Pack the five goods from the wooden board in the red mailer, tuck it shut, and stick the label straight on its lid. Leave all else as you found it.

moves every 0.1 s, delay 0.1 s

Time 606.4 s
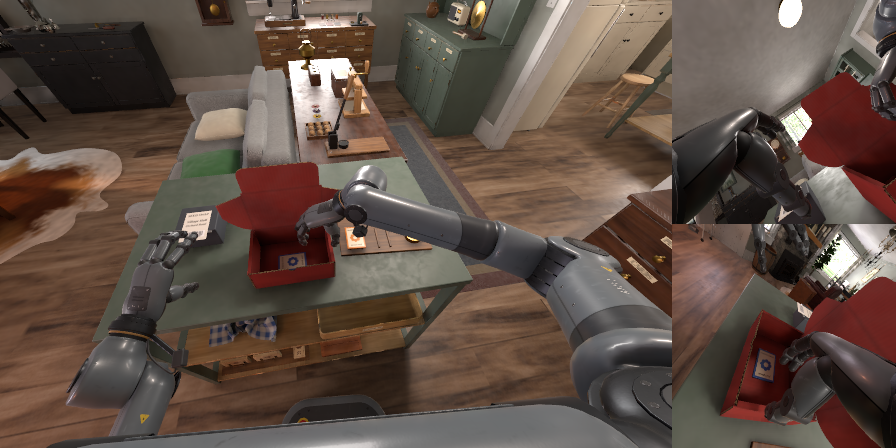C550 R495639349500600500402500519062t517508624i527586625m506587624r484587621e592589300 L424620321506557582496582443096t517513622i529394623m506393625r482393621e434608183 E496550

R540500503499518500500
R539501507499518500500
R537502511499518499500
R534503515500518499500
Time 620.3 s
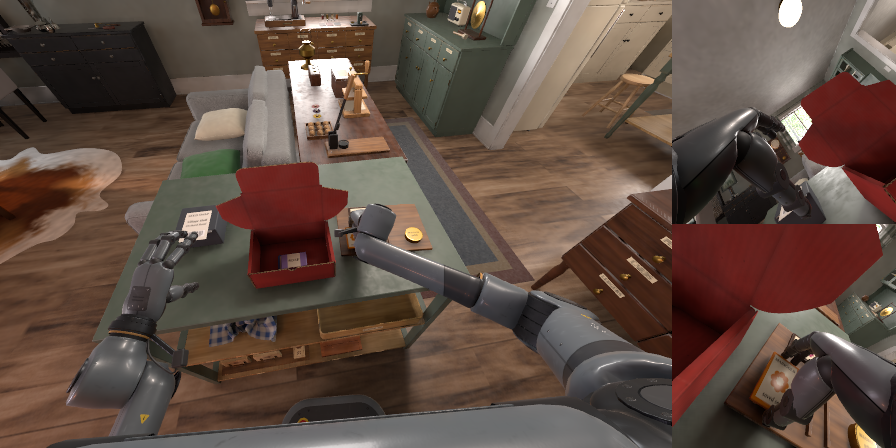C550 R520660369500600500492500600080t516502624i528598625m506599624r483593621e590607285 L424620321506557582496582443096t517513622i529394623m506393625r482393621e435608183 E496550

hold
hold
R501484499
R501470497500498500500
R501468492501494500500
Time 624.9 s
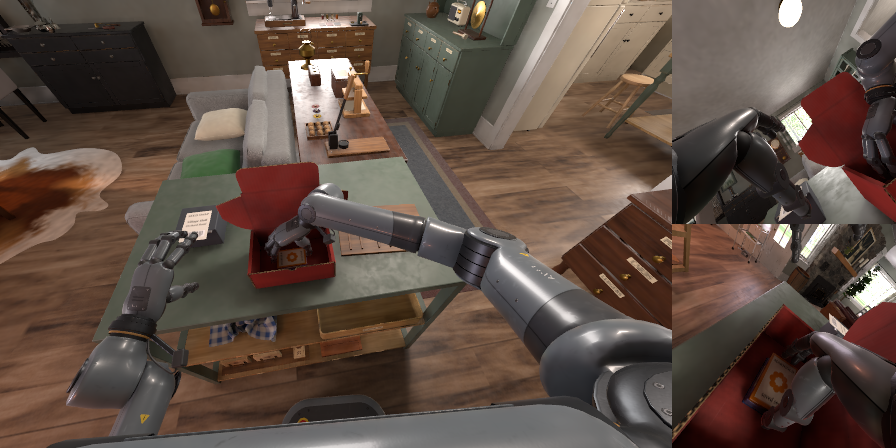C550 R472657351500600500401500484087t516498624i529601624m506602624r483596621e566592307 L424620321506557582496582443096t517513622i529394623m506393625r482393621e435608183 E496550

R500488500t501495500i500499500m500499500r500505500
hold
hold
R500500500
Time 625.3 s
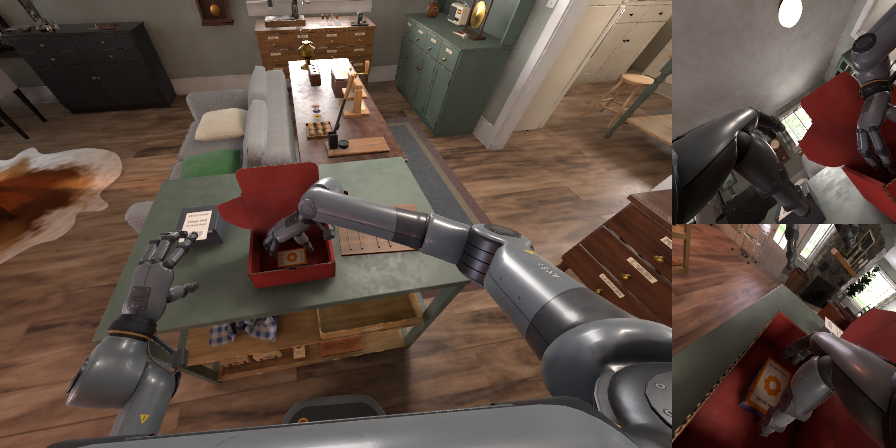C550 R472653351500600500401500484092t517493624i529601625m506602624r483602621e568591308 L424620321506557582496582443096t517513622i529394623m506393625r482393621e435608184 E496550

R500498500t500503500i500496500m500497500r500497500
R501486500t500505500i499494500m500494500r501491500e504492504
R502474500t500505500i499494500r500495500
R507468500500503500500t500504500i499495500m500494500r500495500
R514470499500506500500t500504500i500496500m500494500r500496500
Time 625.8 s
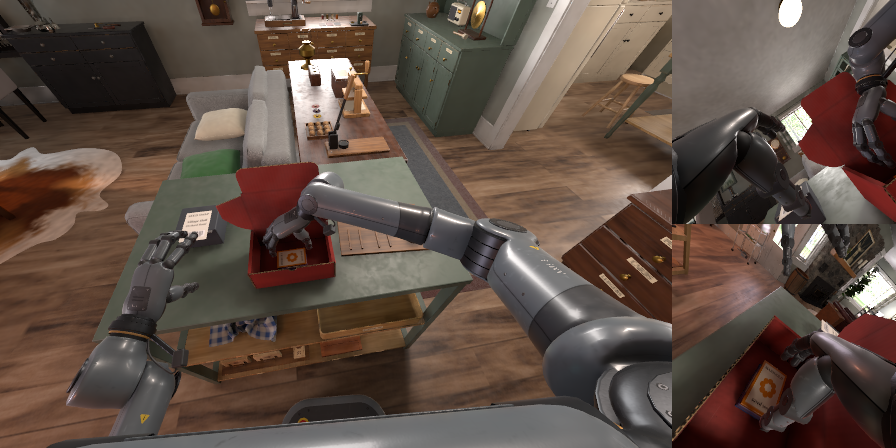C550 R473648351500600500401500484082t517497624i528595625m506597624r483595621e569588309 L424620321506557582496582443096t517513622i529394623m506393625r482393621e435608183 E496550

R525481499500510500500t499500500i500499500m500499500
R533491500500515501500t500505500i500496500m500499500
R539498500499517501500t500501500i500499500m500499500
R540499500499517500500t500503500i500497500
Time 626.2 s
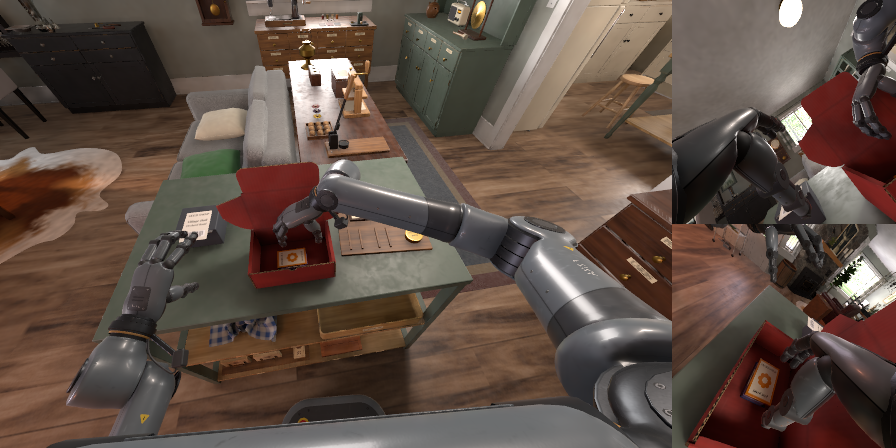C550 R482639351500600501400500500076t517500624i528591625m506593624r483591621e582586307 L424620321506557582496582443096t517513622i529394623m506393625r482393621e435608184 E496550

R540500500499518500500i500501500
R539500500500518500500e535494479
R539500500500517500500e532494478
R540499500500517500500
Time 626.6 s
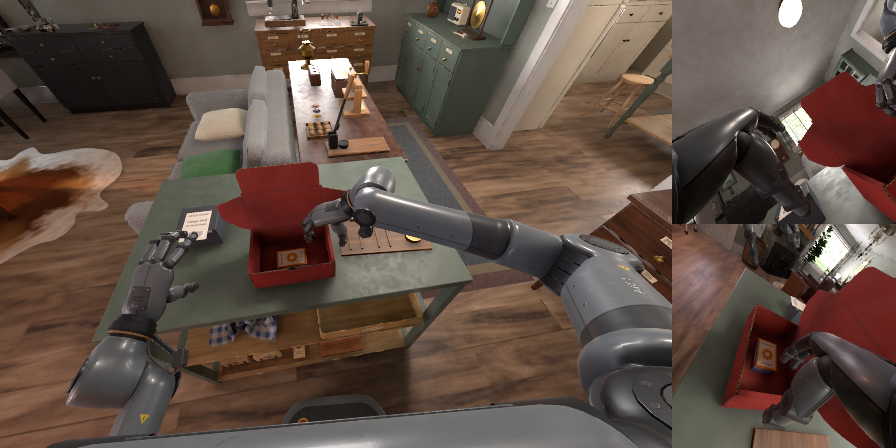C550 R499639351499600501404499527072t517503624i528590625m506591624r483591621e598585298 L424620321506557582496582443096t517513622i529394623m506393625r482393621e434608184 E496550

R540500500500517500500
R538500501500517500500t500499500
R534501504499518500500
R530502508499518500500
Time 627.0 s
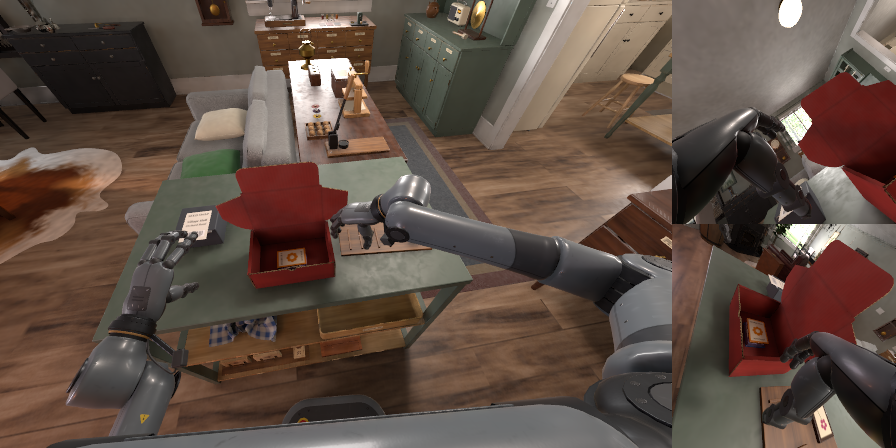C550 R516638351499600501414499551072t517503624i528591625m506591624r483591621e610583286 L424619321506557582496582443096t517513622i529394623m506393625r482393621e434608184 E496550

R526503513500517500500
R521503518500517500500
R516504523500518500500
R510506527500518500500
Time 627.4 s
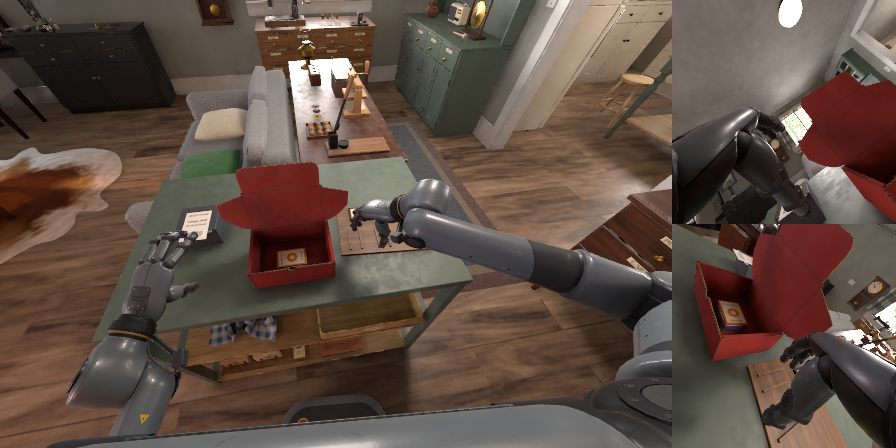C550 R528639356499600501431498572072t517502624i528591625m506591624r483591621e614584281 L424619321506557582496582443096t517513622i529394623m506393625r482393621e434608184 E496550

R505507532500518500500
R501507536500517500500
R499508538500517500500
R497508539500518500500e473512520
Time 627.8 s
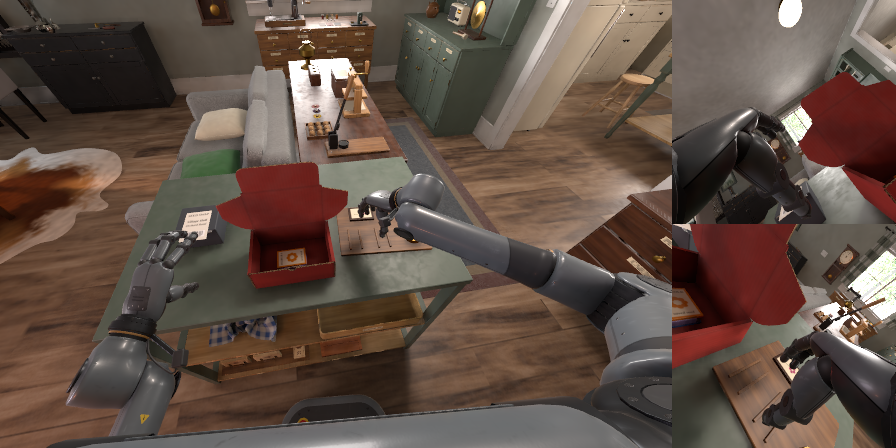C550 R531642370499600501452499588072t517502624i528591625m506591624r483591621e608590284 L424619321506557582496582443096t517513622i529394623m506393625r482393621e434608184 E496550

R497508538501518500500e471510521
R497508538501517500500
R497511535500516500500
R497515530500514500500
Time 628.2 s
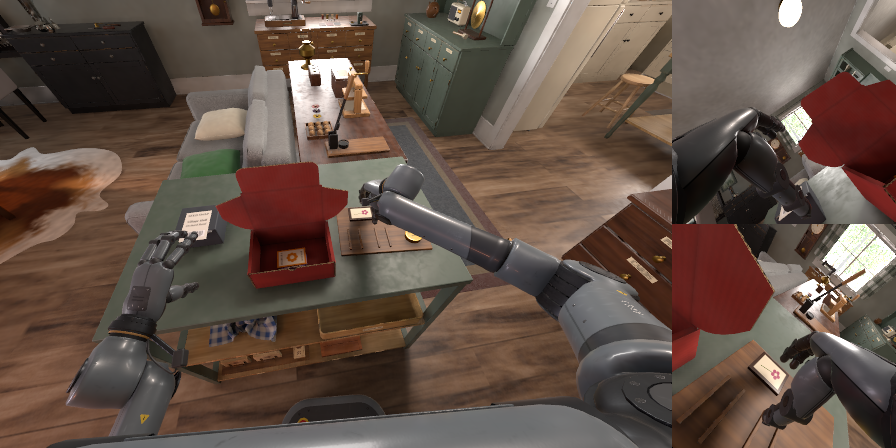C550 R530645386499600502477498597072t517502624i528591625m506591624r483591621e596595293 L424619321506557582496582443096t517513622i529394623m506393625r482393621e435608183 E496550

R498522520501509500500
R498527510501504500500
R499519503
hold
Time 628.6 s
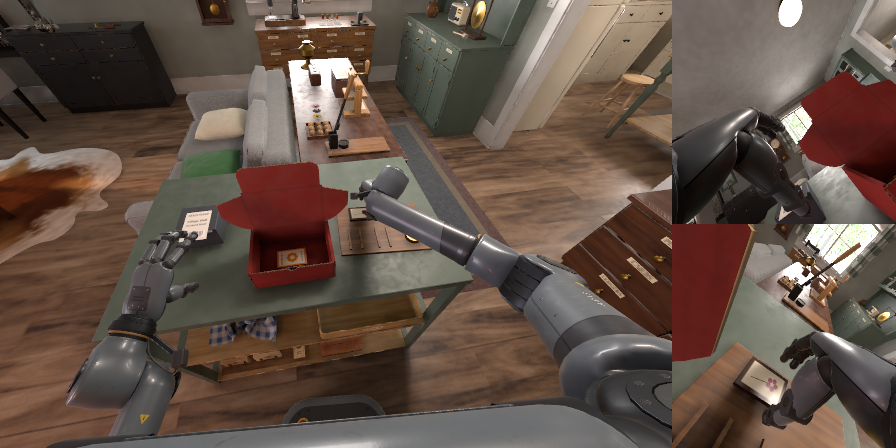C550 R530654396500600501492498600072t517502624i528591625m506591624r483591621e585598297 L424620321506557582496582443096t517513622i529394623m506393625r482393621e435608183 E496550

hold
hold
R500501500
R500503500
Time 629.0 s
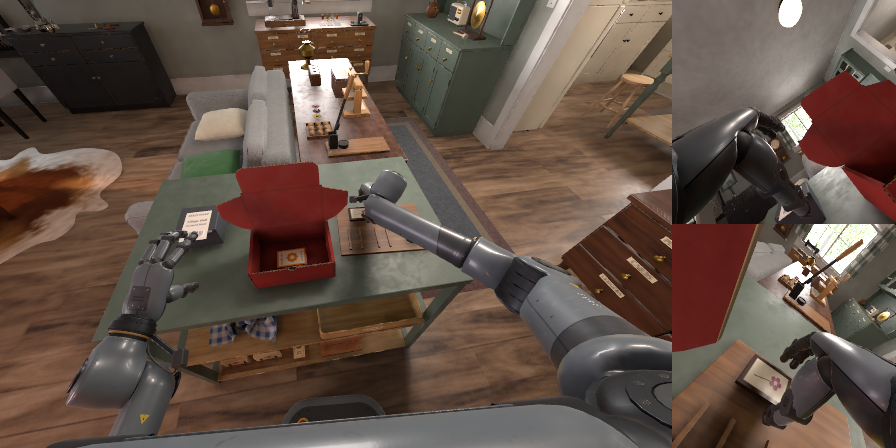C550 R530656396500600502492498600072t517502624i528591625m506591624r483591621e585599297 L424619321506557582496582443096t517513622i529394623m506393625r482393621e435608184 E496550

R500504500
R500505500
R500505500
R500505500
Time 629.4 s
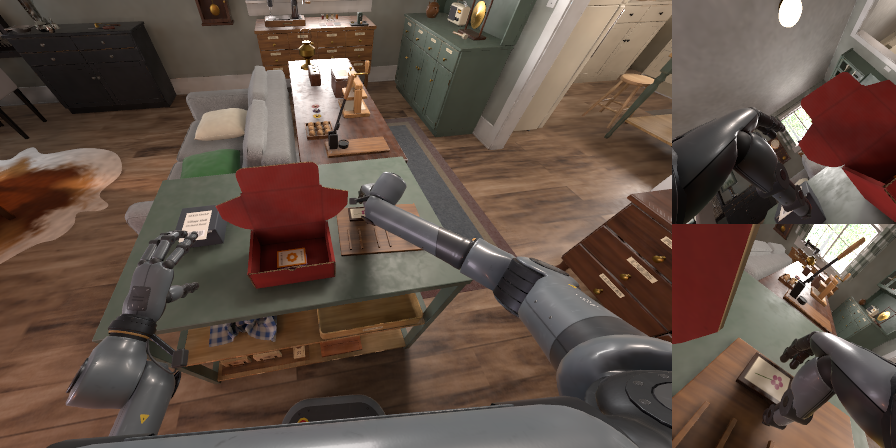C550 R530658396500600502492498600072t517502624i528591625m506591624r483591621e584599297 L424619321506557582496582443096t517513622i529394623m506393625r482393621e434608183 E496550

R500505500
R500505500
R500505500
R500505500
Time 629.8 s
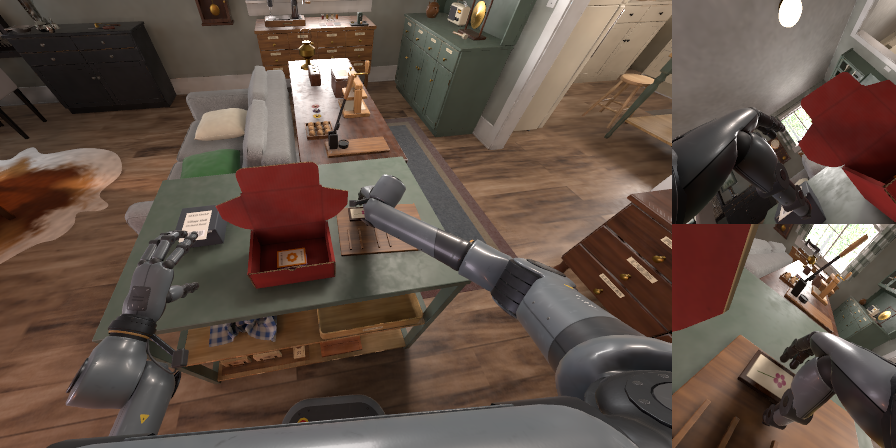C550 R530660396500600502491498600072t517502624i528591625m506591624r483591621e583600296 L424619321506557582496582443096t517513622i529394623m506393625r482393621e434608183 E496550

R500505500
R500505500
R500500500t500501500
hold
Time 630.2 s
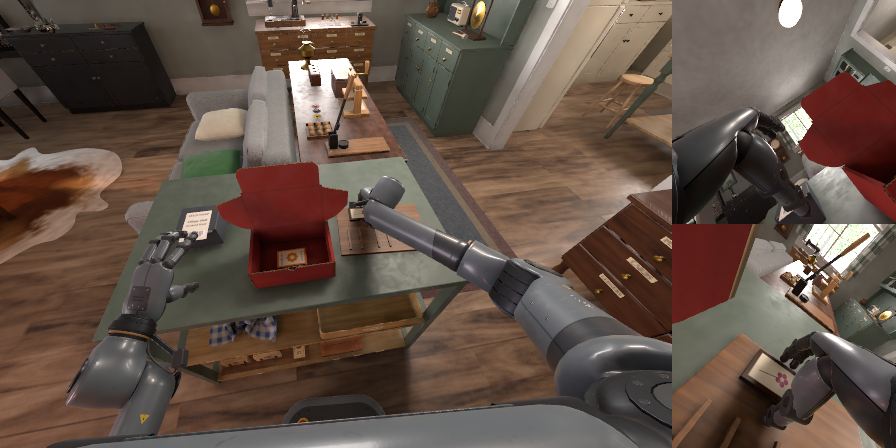C550 R529661396499600502491498600073t516502624i528591625m506591624r483591621e583600297 L424619321506557582496582443096t517513622i529394623m506393625r482393621e435608184 E496550

R501500500
hold
hold
hold
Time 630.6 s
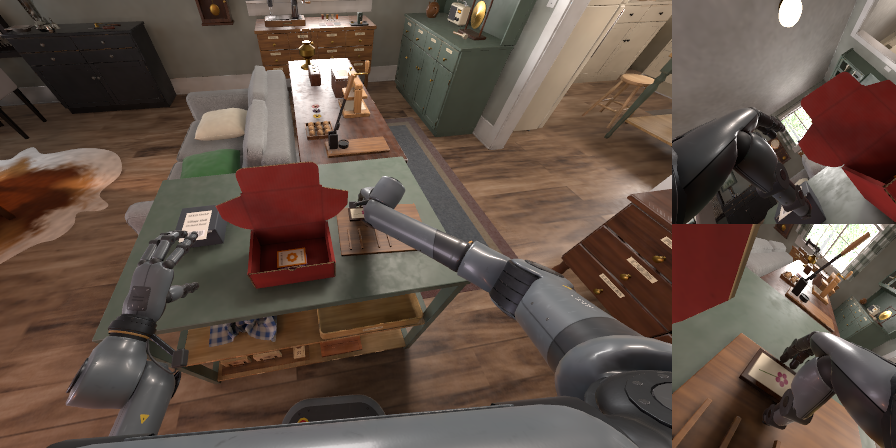C550 R530661396500600502491498600072t517503624i528591625m506591624r483591621e583600296 L424619321506557582496582443096t517513622i529394623m506393625r482393621e434608184 E496550

R500501501t500502500i500496500m500496500r500497500
R500501501501501499500t500504500i499494500m500495500r500495500
R500501501m500495500r500495500
Rt500505500i499494500m500495500r500495500
Ri499495500m500495500r500495500
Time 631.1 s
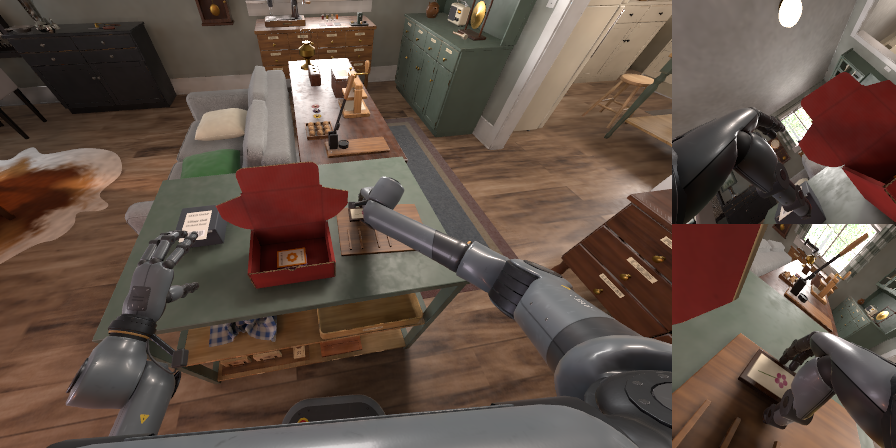C550 R530661396500600503492497600066t517504624i527586625m506587624r484587621e582601297 L424619321506557582496582443096t517513622i529394623m506393625r482393621e435608184 E496550

Rt500505500i500495500m500495500r500495500
Rt500505500i500495500m500495500r500495500
Rt500505500i500495500m500495500r500495500
Rt500505500i500495500m500495500r500495500
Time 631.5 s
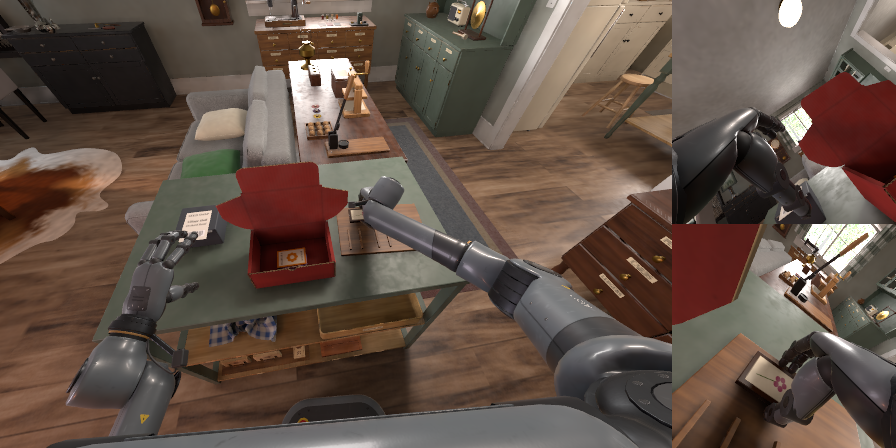C550 R530661396500600503492497600058t517506624i527580625m506581624r484581621e582601297 L424619321506557582496582443096t517513622i529394623m506393625r482393621e434608184 E496550

Rt500501500i500501500m500495500r500495500
Rt500505500i500498500m500500499r500496500
Rt501512500i500495500m500499500r500497500
Rt501518499i499491499m500498499
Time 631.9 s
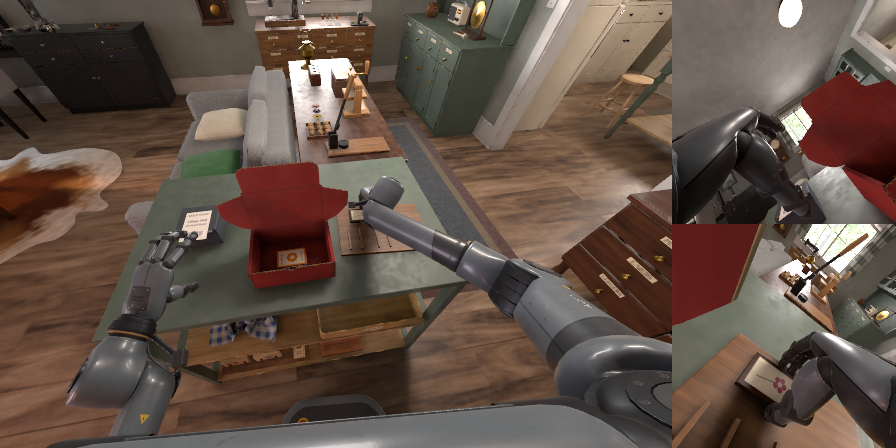C550 R530661396500600503492497600056t517506623i526578625m506578624r485575621e582601297 L424619321506557582496582443096t517513622i529394623m506393625r482393621e435608184 E496550

Rt501518499m500496500
Rt501519498i499490498m500494499r500498500
hold
Rt501518499
R500498500r500497499
R500493500
R500480498
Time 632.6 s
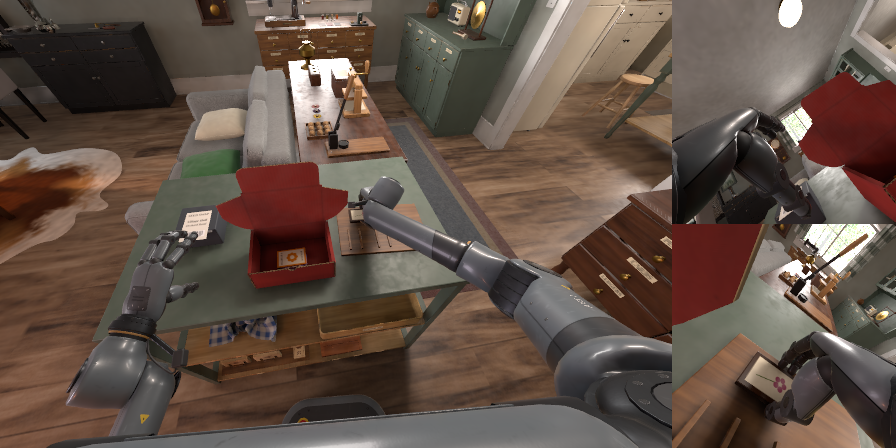C550 R530661396501600503492497600053t516508623i526577625m506578624r485574621e583601296 L424619321506557582496582443096t517513622i529394623m506393625r482393621e435608184 E496550

R499469494500499500500
R497469480
R496476465500499500500
R494482454499499500500e525502481
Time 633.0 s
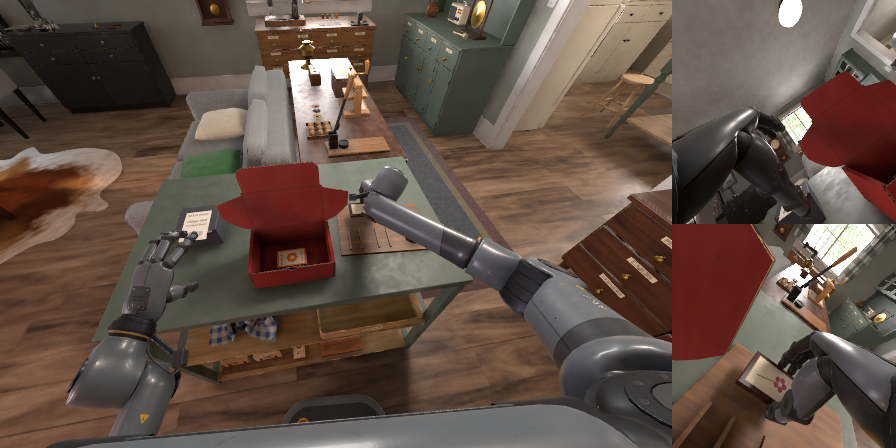C550 R529650392500600503492497600053t516508624i526577625m506578625r485573620e588599295 L424619321506557582496582443096t517513622i529394623m506393625r482393621e435608183 E496550

R493484449499499500500e524501480
R491486449499498500500
R488487452
R482489458499499500500
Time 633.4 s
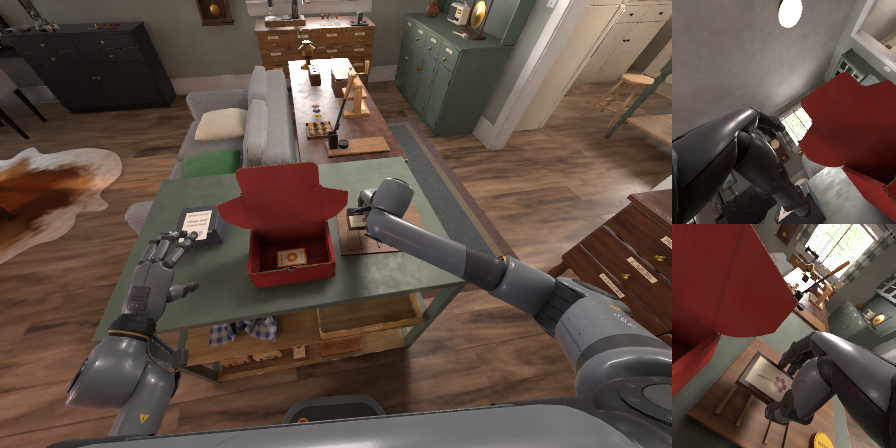C550 R526643371500600503490497599053t516508624i526577625m506578625r485573620e597600286 L424619321506557582496582443096t517513622i529394623m506393625r482393621e434608184 E496550

R474492464498499500500
R465495472498498500500
R459497480
R452499487499498500500e467508518
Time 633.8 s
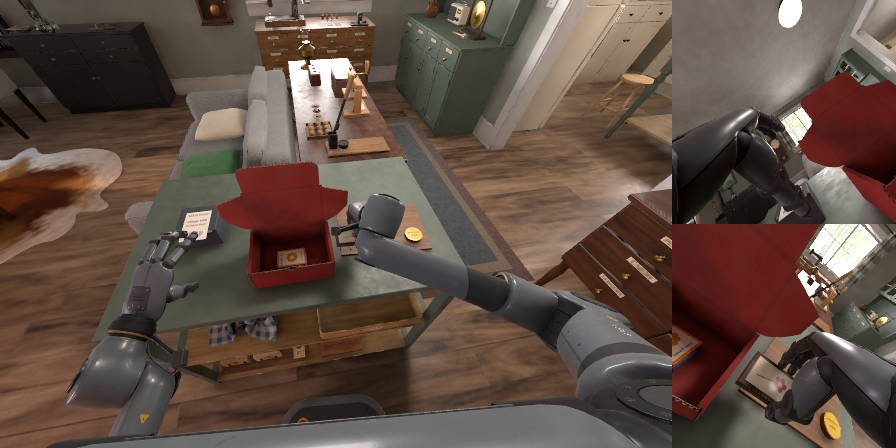C550 R515639356500600502488498599053t516508624i526577625m506578625r485573620e596604284 L424619321506557582496582443096t517513622i529394623m506393625r482393621e434608184 E496550

R447500492e461506521
R445500494499498500500e457505520
R445502493e456504516
R452507494499499500500e460502511
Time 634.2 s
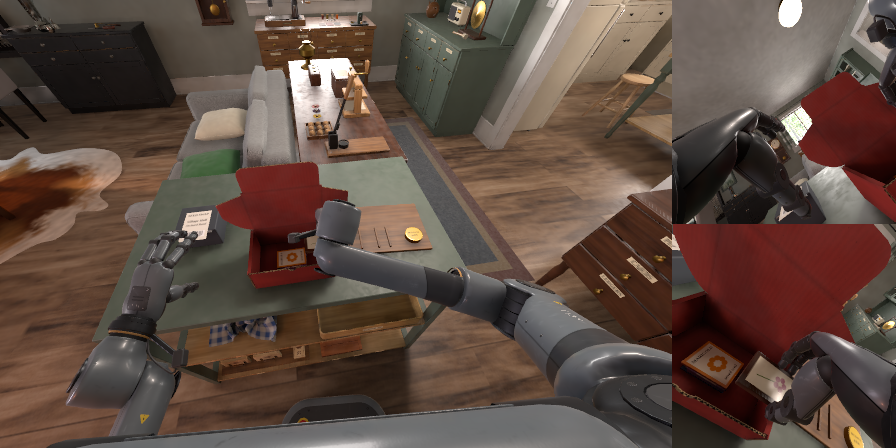C550 R490639351501600501485500599053t516508624i526577625m506578625r485573620e575607293 L424619321506557582496582443096t517513622i529394623m506393625r482393621e435608183 E496550

R461513495t503518499r500500501e468502506
R477527497
R491537499
R499534500r500497499
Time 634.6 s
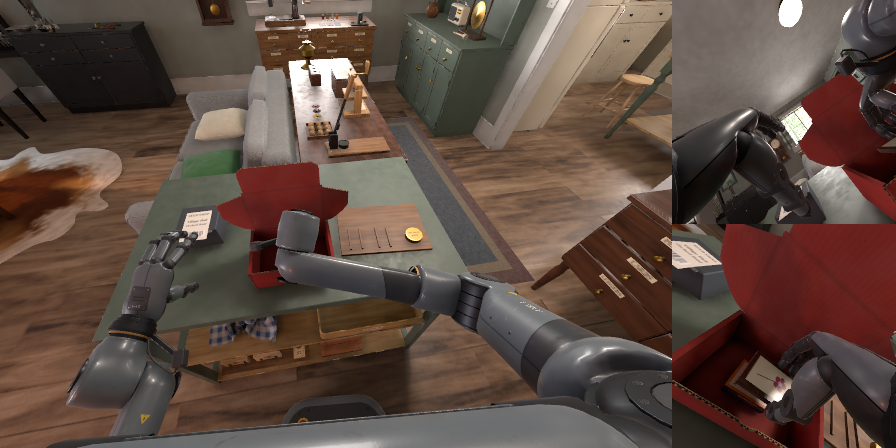C550 R477646350501600500485500599053t517509624i526578625m506578625r485573621e566608294 L424620321506557582496582443096t517513622i529394623m506393625r482393621e435608184 E496550

R501522500
R501512499t499511498i499492500m500493500
Rt499508498i499493500m500494500r500499500
Rt499507498m500494500
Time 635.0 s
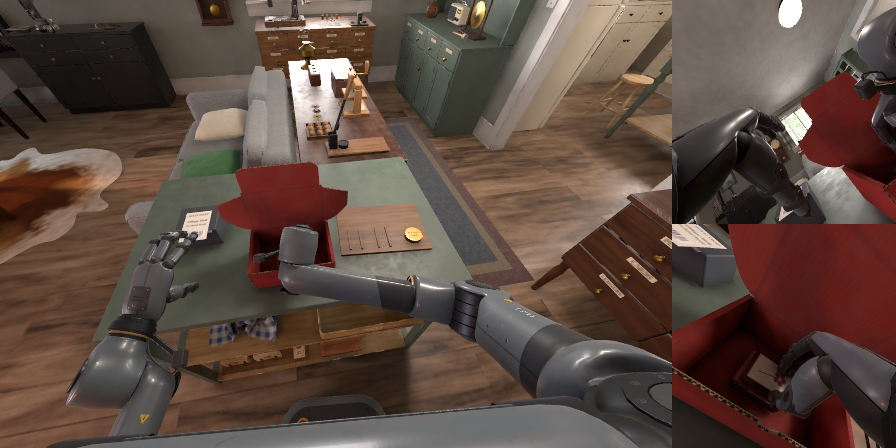C550 R476654350500600502485498599026t518527622i525567623m506570623r485570620e565611293 L424619321506557582496582443096t517513622i529394623m506393625r482393621e434608184 E496550

hold
R502505500
R502493500t500498500i500504501m500506501r500505501
R503479500t500485502i502517502m500517502r499514501e503494507
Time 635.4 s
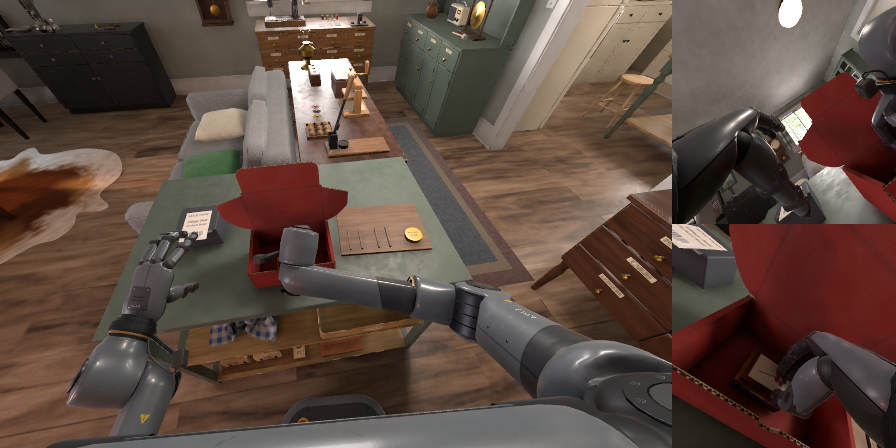C550 R476654350500600501485499599019t517529622i525563623m506566623r485570620e565611292 L424620321506557582496582443096t517513622i529394623m506393625r482393621e434608184 E496550

R506465501500501500500t499474502i502526501m500522501r499515501
R512462501500503500500t499478501i502522500m500519500r499515500
R527472503499508499500r499510499
R541486505499513499500t500495500m500504500
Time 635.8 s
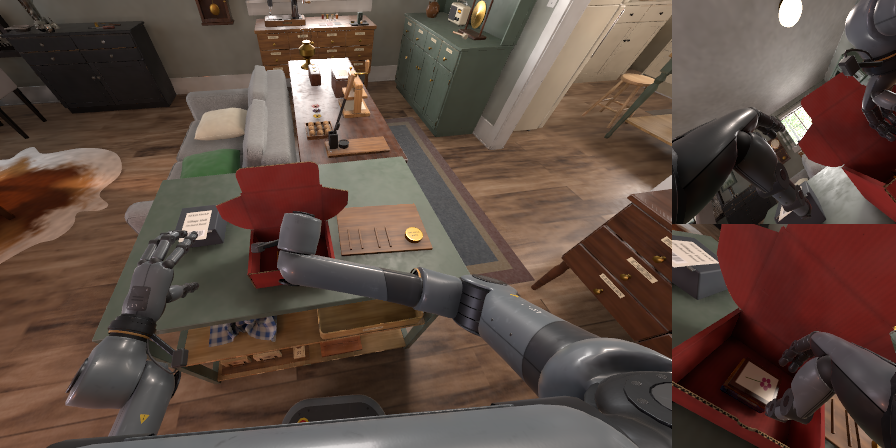C550 R480640350500600501488499599067t517506624i527589625m506589624r484588622e569608294 L424619321506557582496582443096t517513622i529394623m506393625r482393621e434608184 E496550

R550496506500516500500i500501500e527502489
R554499506500517500500e529501487
R555500507499517499500e527501486
R555500507499518499500e525501485
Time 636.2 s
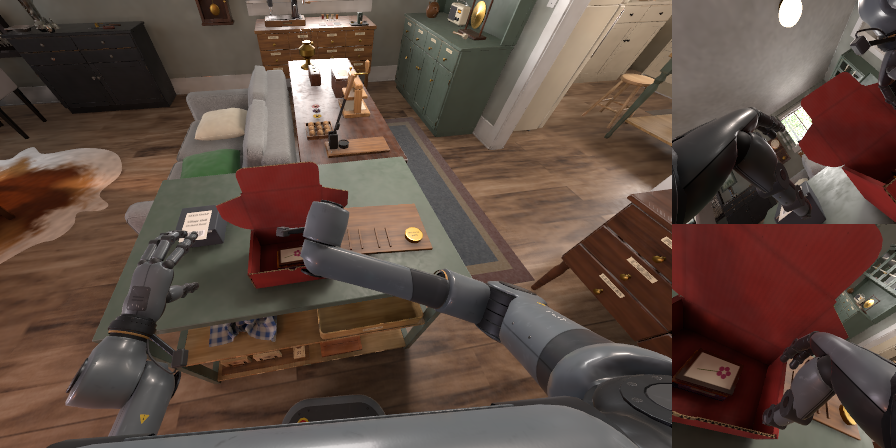C550 R498638352500600501509499600072t517502624i528591625m506591624r483591621e578609290 L424619321506557582496582443096t517513622i529394623m506393625r482393621e434608183 E496550

R553501509500518499500e523500486
R552503511500517499500e521499486
R552505513500517500500e519498488
R551507515500517500500
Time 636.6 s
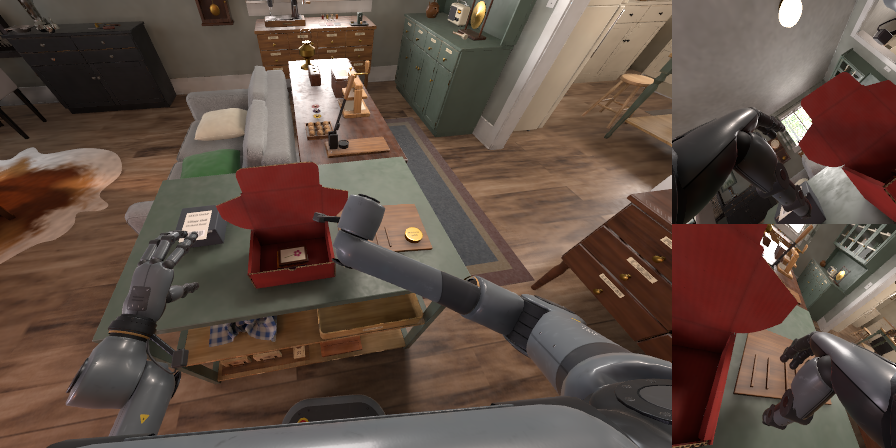C550 R522639356500600500534500594072t517502624i528591625m506591624r483592621e588609283 L424620321506557582496582443096t517513622i529394623m506393625r482393621e435608184 E496550

R551508518500518499500
R550510519500518499500
R549510520500517500500e509496497
R548511519500517500500e508495499
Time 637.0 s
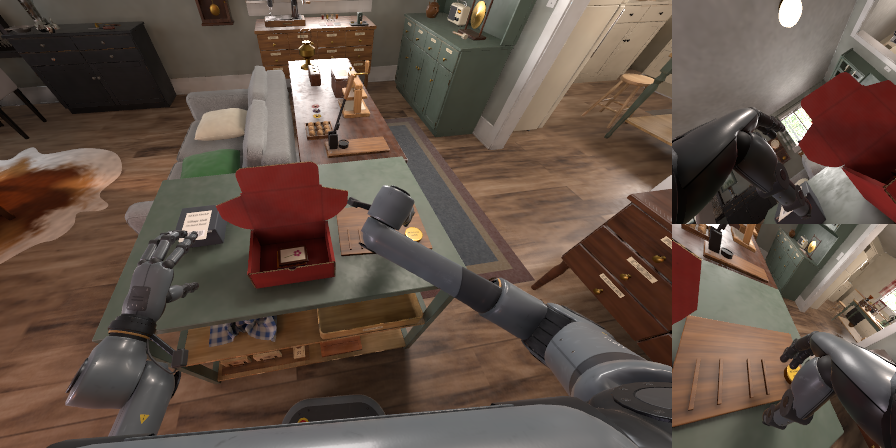C550 R546643364500600500560500580072t517502624i528591625m506591624r483592621e595608279 L424619321506557582496582443096t517513622i529394623m506393625r482393621e434608183 E496550

R545512518500516499500
R539516516500513499500
R525523511500509500500
R512528505
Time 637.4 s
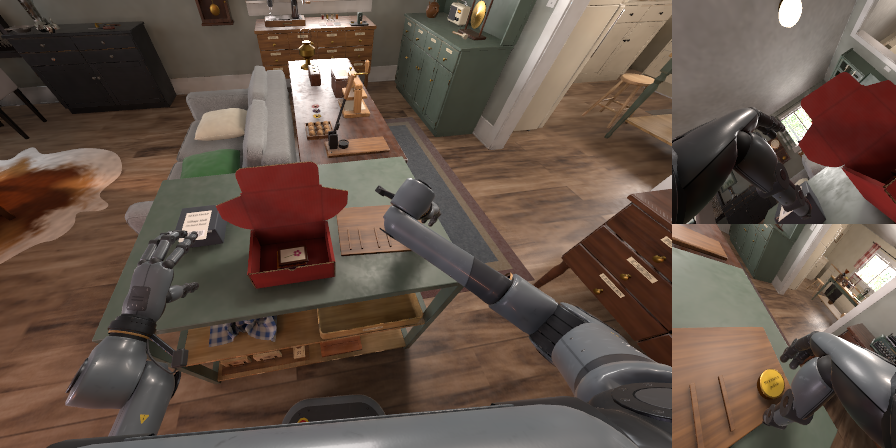C550 R565649371500600500576500565072t517502624i528591625m506591624r483592621e595607279 L424619321506557582496582443096t517513622i529394623m506393625r482393621e434608183 E496550

R503519501
R500507500
hold
hold
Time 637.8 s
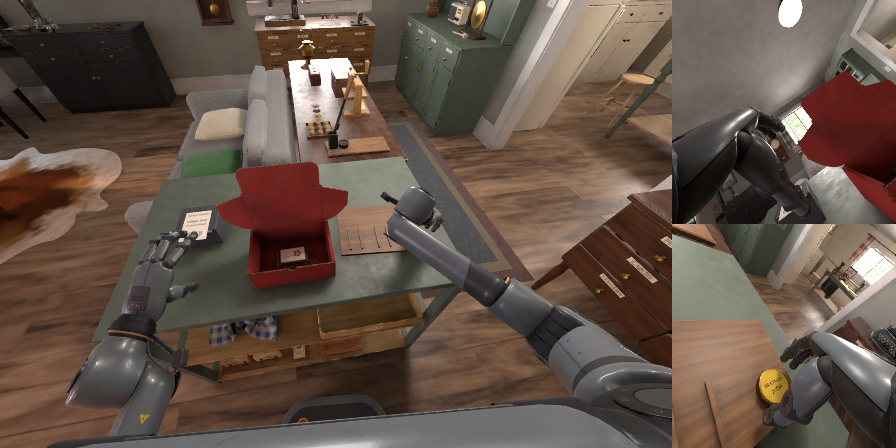C550 R566655372500600500577500563072t517502624i528591625m506591624r483592621e595608278 L424619321506557582496582443096t517513622i529394623m506393625r482393621e434608183 E496550

R500500500500501500500
R499502501
R499504502
R499505501
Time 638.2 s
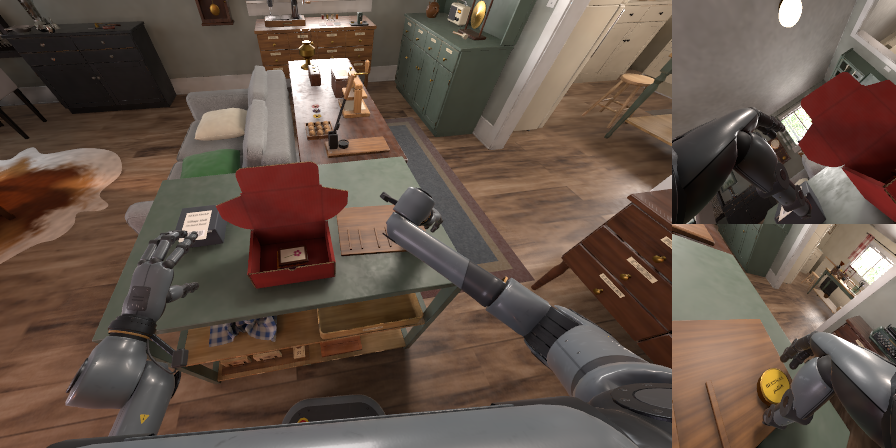C550 R566656372500600500578500563072t517502624i528591625m506591624r483592621e594608279 L424619321506557582496582443096t517513622i529394623m506393625r482393621e434608183 E496550

R499505501
R499505501
R499505500
R500505500
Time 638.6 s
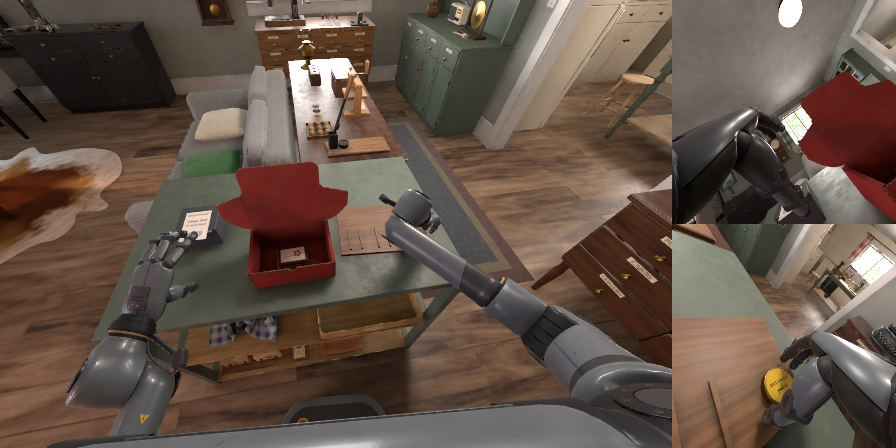C550 R566658373500600500578500563072t517502624i528591625m506591624r483592621e593609279 L424619321506557582496582443096t517513622i529394623m506393625r482393621e434608183 E496550

R500505500
R500505500
R500505500
R500505500
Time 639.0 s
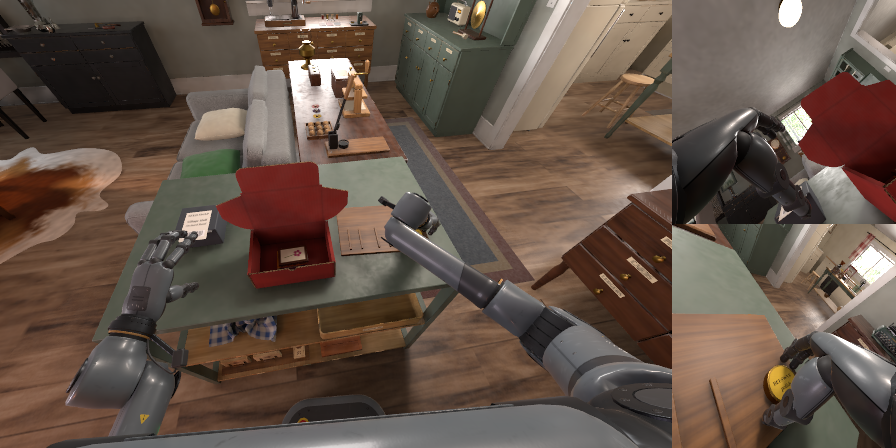C550 R566660373500600500578500563072t517502624i528591625m506591624r483592621e593609279 L424619321506557582496582443096t517513622i529394623m506393625r482393621e434608183 E496550

R500500500
hold
hold
hold
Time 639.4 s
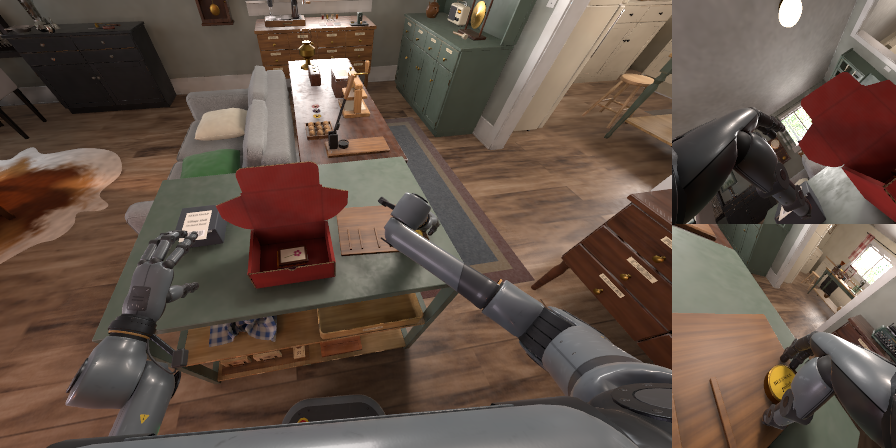C550 R566661373501600500578500563072t517502624i528591625m506591624r483592621e593609279 L424619321506557582496582443096t517513622i529394623m506393625r482393621e434608184 E496550

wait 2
R500499499500499500500t500501500i500497500m500498500r500497500
R500498499500499501500t500504500i499494500m500495500r501494500
Rm500495500
Rt500504500i499494500m500495500r501494500
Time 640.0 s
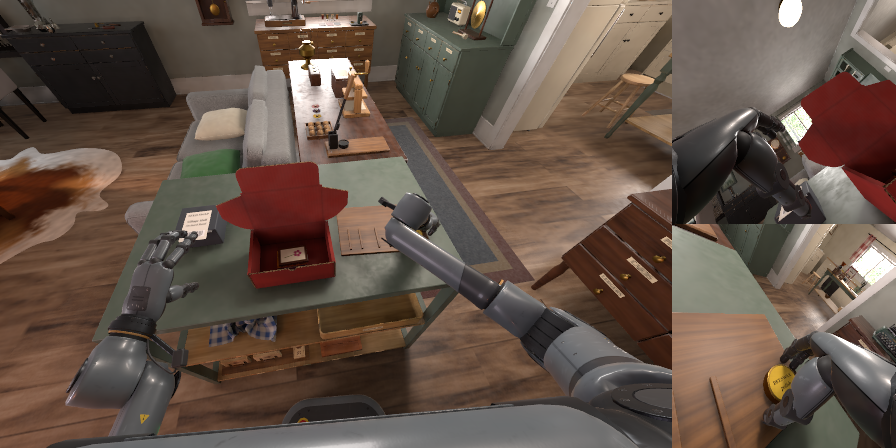C550 R566660373500600500577500563069t517504624i527588625m506589624r484589621e593609278 L424619321506557582496582443096t517513622i529394623m506393625r482393621e434608183 E496550

Rt500504500i499494500m500495500r500495500
Rt500504500m500495500r500495500
Rt500504500i500495500m500495500r500495500
Rt500504500i500495500m500495500r500495500
